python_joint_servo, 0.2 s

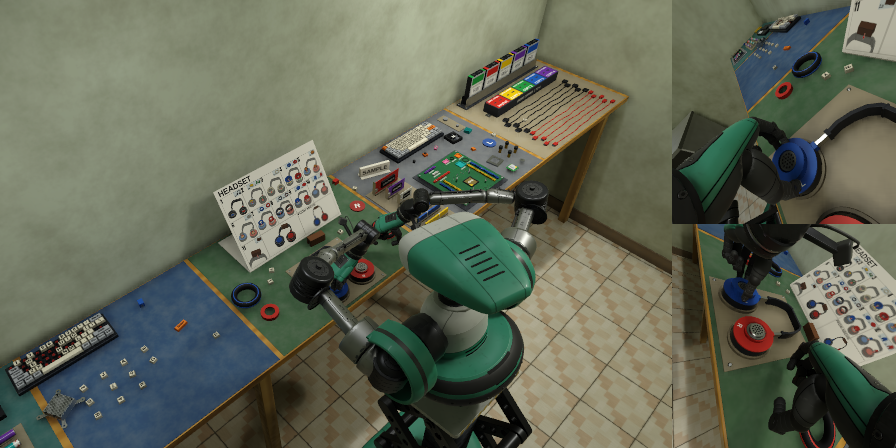R joints 119 76 -117 119 93 -44 -4, 474 -221 60, 0 0 -100, 72 70 0, 28, tips 16 17 107, 16 77 108, 7 44 74, -10 40 66, -21 39 60. L joints 112 3 -111 86 91 -105 159, 471 12 46, 1 0 -100, -16 -99 0, 52, tips 15 -12 124, 24 -79 125, 6 -78 125, -10 -40 64, -21 -39 58. Torso joints 220. Base. Camera -373 787 1426, 53 -49 -70, -68 -73 0
right.servo_j([2.071, 1.330, -2.043, 2.078, 1.616, -0.769, -0.065])
right.gripper.move(0.028)
right.move_thumb(0.016, 0.017, 0.107)
right.move_index(0.016, 0.077, 0.108)
right.move_middle(0.007, 0.044, 0.074)
right.move_ring(-0.010, 0.040, 0.066)
right.move_little(-0.021, 0.039, 0.060)
left.servo_j([1.950, 0.058, -1.945, 1.503, 1.593, -1.841, 2.781])
left.gripper.move(0.052)
left.move_thumb(0.015, -0.012, 0.124)
left.move_index(0.024, -0.079, 0.125)
left.move_middle(0.006, -0.078, 0.125)
left.move_ring(-0.010, -0.040, 0.064)
left.move_little(-0.021, -0.039, 0.058)
torso.move(0.220)
base.move(0.000, 0.000, 0.000)

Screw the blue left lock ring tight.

right.servo_j([2.071, 1.328, -2.043, 2.078, 1.615, -0.769, -0.063])
left.servo_j([1.995, 0.137, -1.966, 1.693, 1.427, -1.724, 2.551])
left.gripper.move(0.037)
left.move_thumb(0.015, -0.026, 0.123)
left.move_index(0.023, -0.072, 0.125)
left.move_middle(0.006, -0.070, 0.124)
left.move_ring(-0.010, -0.040, 0.061)
left.move_little(-0.020, -0.039, 0.056)
